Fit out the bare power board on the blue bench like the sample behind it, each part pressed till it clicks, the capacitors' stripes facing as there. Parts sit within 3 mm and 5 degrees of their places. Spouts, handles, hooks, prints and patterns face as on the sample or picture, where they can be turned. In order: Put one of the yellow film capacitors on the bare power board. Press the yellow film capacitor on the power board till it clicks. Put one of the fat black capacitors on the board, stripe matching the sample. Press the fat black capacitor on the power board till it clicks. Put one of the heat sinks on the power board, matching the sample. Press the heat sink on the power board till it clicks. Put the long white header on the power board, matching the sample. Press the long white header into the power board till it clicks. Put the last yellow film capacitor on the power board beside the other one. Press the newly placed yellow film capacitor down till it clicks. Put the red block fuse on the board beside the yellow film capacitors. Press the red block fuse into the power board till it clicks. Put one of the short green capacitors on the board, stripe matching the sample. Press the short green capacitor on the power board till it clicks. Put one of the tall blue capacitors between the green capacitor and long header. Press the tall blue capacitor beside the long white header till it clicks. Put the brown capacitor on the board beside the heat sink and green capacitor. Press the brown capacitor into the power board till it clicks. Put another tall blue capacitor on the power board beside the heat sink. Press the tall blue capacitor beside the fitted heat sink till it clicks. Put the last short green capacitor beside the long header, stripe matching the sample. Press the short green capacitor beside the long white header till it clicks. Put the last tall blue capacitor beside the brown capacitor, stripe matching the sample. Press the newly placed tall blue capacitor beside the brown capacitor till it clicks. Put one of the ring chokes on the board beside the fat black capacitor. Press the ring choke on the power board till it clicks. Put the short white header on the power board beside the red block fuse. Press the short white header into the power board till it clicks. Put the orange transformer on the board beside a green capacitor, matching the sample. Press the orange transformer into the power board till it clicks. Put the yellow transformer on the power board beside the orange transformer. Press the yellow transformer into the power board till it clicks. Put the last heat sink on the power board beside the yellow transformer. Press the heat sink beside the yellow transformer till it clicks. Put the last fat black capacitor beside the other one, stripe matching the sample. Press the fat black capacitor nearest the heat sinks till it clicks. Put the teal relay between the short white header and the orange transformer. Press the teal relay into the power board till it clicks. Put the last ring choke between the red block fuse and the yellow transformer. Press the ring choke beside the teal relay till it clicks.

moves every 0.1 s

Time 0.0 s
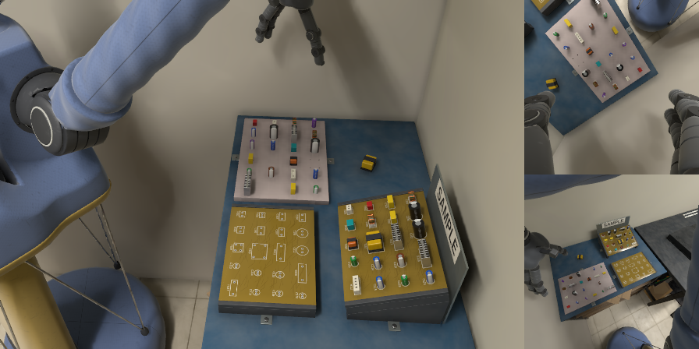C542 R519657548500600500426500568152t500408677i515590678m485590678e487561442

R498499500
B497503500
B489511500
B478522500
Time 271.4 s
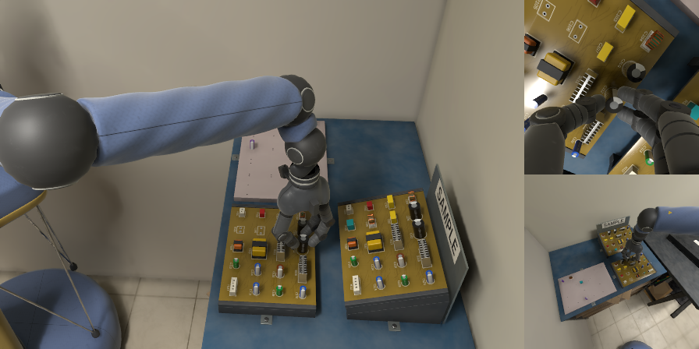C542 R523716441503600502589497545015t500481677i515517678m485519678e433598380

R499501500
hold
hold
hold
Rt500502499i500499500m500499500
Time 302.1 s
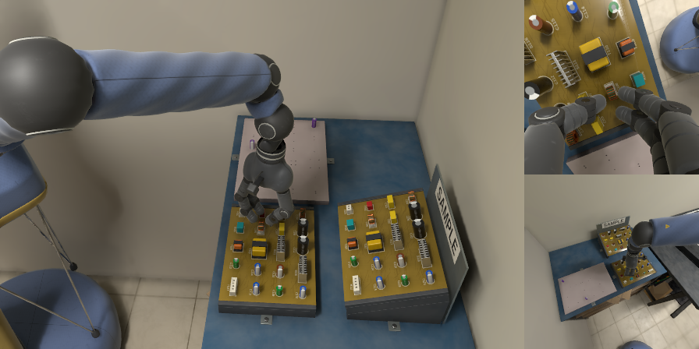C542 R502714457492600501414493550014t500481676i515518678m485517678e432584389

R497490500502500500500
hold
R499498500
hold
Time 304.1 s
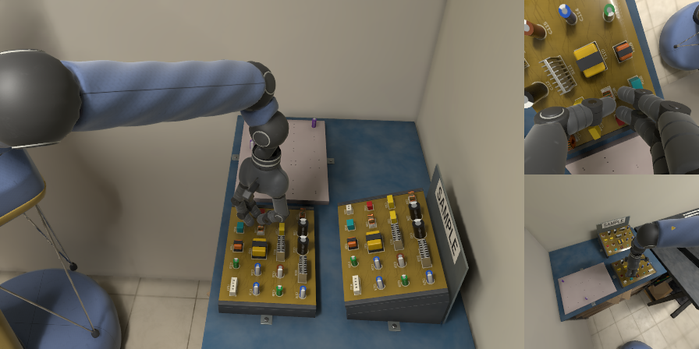C542 R500716456493600504414492550000t500494670i515517678m485517678e430587385

R485497507t500472512
R488490506t500474510
R493485503t500479507e494492502
R497488502t500490503
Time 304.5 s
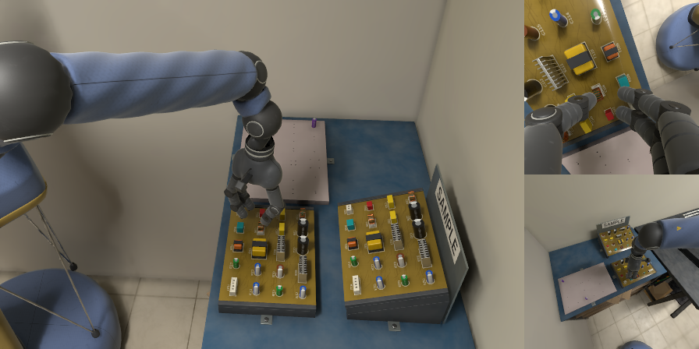C542 R496711458492600504414492550030t500465682i515517678m485517678e427584385

Rt500510497
Rt500516495
Rt500514495
R498498499t500504497i500503500m500503500
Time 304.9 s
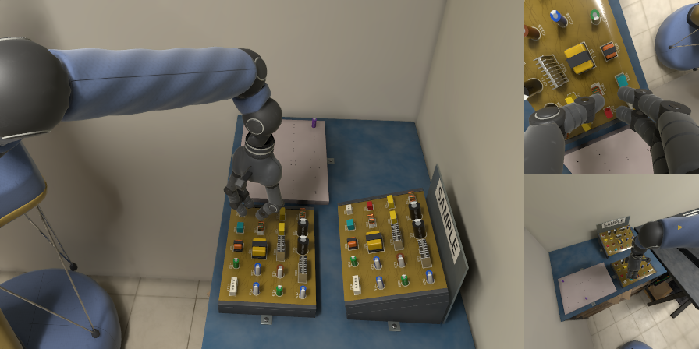C542 R496711459492600504414491550015t500479677i515517678m485517678e426583386

R498494500t500491499i500511500m500512500
R498489500t500482500i500520500m500520500
R497481501t500476500i500525500m500525500
R496474501t500474500i500527500m500527500
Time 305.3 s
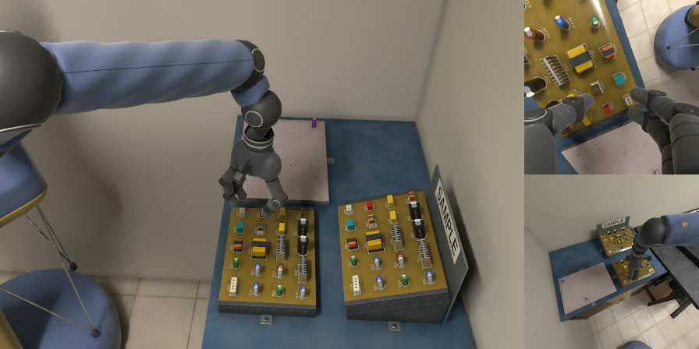C542 R495705459492600504414491550057t500459677i515539679m485539679e424581386

R493467502t500473500i500528500m500528500
R490463503t500473499i500528499m500528499
R485462503t500475499i500528499m500528499
R483463504t500472499i500527499m500527499
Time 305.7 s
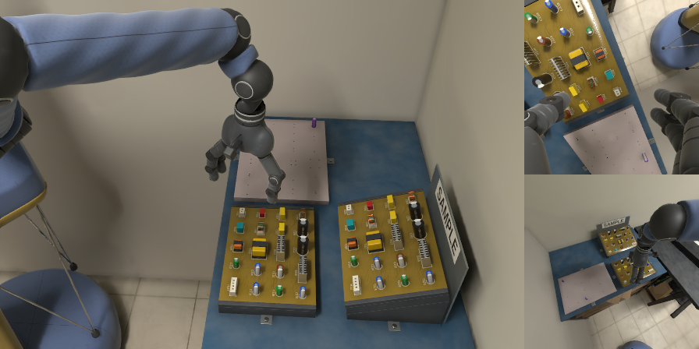C542 R491690460492600504414492550125t500426677i515574678m485574678e416574387

R482466504t500481501i500521500m500521500
R483472505
R486480504t500495500e487491502
R490487502t500497499m500501500
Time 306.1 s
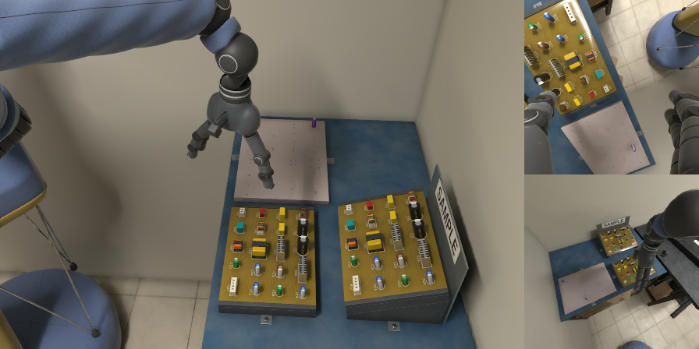C542 R485680461493600504414492550152t500410678i515590678m485590678e408568387

R494493501
hold
hold
hold
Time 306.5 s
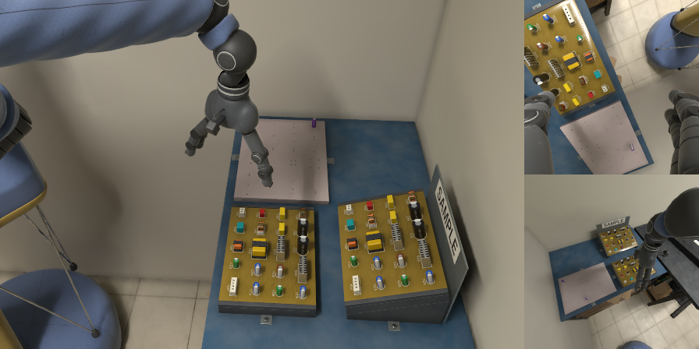C542 R484678462492600504414491550152t500408677i515590678m485590678e406567388

hold
hold
hold
hold
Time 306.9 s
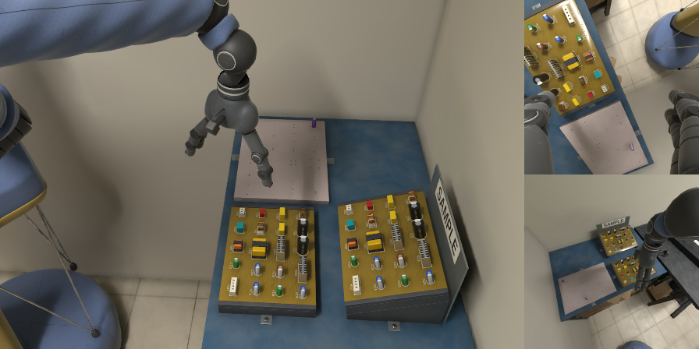C542 R484678462492600504414491550152t500408677i515590678m485590678e406567388

hold
hold
hold
hold
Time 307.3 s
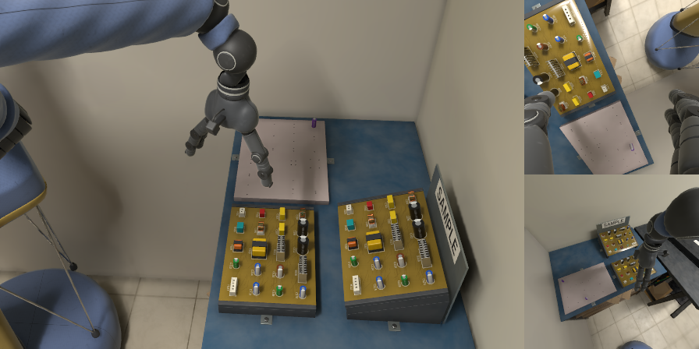C542 R484678462492600504414491550152t500408677i515590678m485590678e406567388

done
